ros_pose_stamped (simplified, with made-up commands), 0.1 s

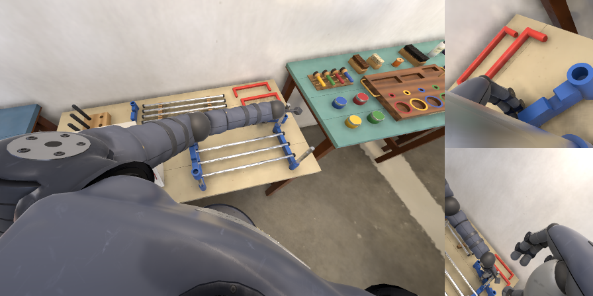R 357 -281 521, 18 38 -90, 38 82 43, 36, tips 15 21 124, 24 72 126, 6 72 125, -10 40 66, -21 39 60. L 654 48 19, 0 1 -100, -91 -41 -1, 17, tips 15 -30 124, 24 -62 126, 6 -61 126, -10 -40 66, -21 -39 59. Base. Head 25 63. Camera 107 26 684, 41 19 -89, 42 -91 0
right_pose: {position: {x: 0.3573, y: -0.2807, z: 0.5211}, orientation: {x: 0.210, y: 0.953, z: 0.213, w: 0.050}}
right_gripper: {position: 0.0362}
right_thumb: {thumb_x: 0.0152, thumb_y: 0.0207, thumb_z: 0.1243}
right_index: {index_x: 0.0239, index_y: 0.0719, index_z: 0.1257}
right_middle: {middle_x: 0.0059, middle_y: 0.0719, middle_z: 0.1248}
right_ring: {ring_x: -0.0098, ring_y: 0.0401, ring_z: 0.0660}
right_little: {little_x: -0.0214, little_y: 0.0395, little_z: 0.0598}
left_pose: {position: {x: 0.6540, y: 0.0484, z: 0.0190}, orientation: {x: -0.838, y: 0.545, z: 0.002, w: 0.005}}
left_gripper: {position: 0.0168}
left_thumb: {thumb_x: 0.0151, thumb_y: -0.0296, thumb_z: 0.1244}
left_index: {index_x: 0.0235, index_y: -0.0620, index_z: 0.1256}
left_middle: {middle_x: 0.0060, middle_y: -0.0607, middle_z: 0.1261}
left_ring: {ring_x: -0.0098, ring_y: -0.0400, ring_z: 0.0657}
left_little: {little_x: -0.0212, little_y: -0.0393, little_z: 0.0593}
base: {forward: 0.0000, left: 0.0000, turn_left: 0.000}
head: {pan: 0.437, tilt: 1.100}

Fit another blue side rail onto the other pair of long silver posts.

right_pose: {position: {x: 0.3572, y: -0.2805, z: 0.5211}, orientation: {x: 0.210, y: 0.953, z: 0.213, w: 0.050}}
right_gripper: {position: 0.0359}
right_thumb: {thumb_x: 0.0148, thumb_y: 0.0203, thumb_z: 0.1243}
right_index: {index_x: 0.0240, index_y: 0.0718, index_z: 0.1257}
right_middle: {middle_x: 0.0054, middle_y: 0.0719, middle_z: 0.1248}
right_ring: {ring_x: -0.0098, ring_y: 0.0401, ring_z: 0.0659}
right_little: {little_x: -0.0208, little_y: 0.0396, little_z: 0.0590}
left_pose: {position: {x: 0.6545, y: 0.0474, z: 0.0189}, orientation: {x: -0.838, y: 0.545, z: 0.002, w: 0.005}}
left_gripper: {position: 0.0006}
left_thumb: {thumb_x: 0.0151, thumb_y: -0.0310, thumb_z: 0.1244}
left_index: {index_x: 0.0236, index_y: -0.0559, index_z: 0.1256}
left_middle: {middle_x: 0.0060, middle_y: -0.0602, middle_z: 0.1249}
left_ring: {ring_x: -0.0099, ring_y: -0.0401, ring_z: 0.0657}
left_little: {little_x: -0.0209, little_y: -0.0393, little_z: 0.0594}
